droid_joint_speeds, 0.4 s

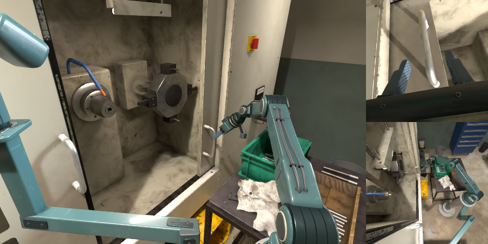R joints 12 66 54 -36 30 -29, 715 -5 882, 45 42 -78, -68 73 0, 60. Camera -261 253 1418, 90 -6 -42, -6 -100 0

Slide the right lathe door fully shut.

[-0.07, 0.35, -0.40, -0.04, -0.08, 0.09, 0.64]
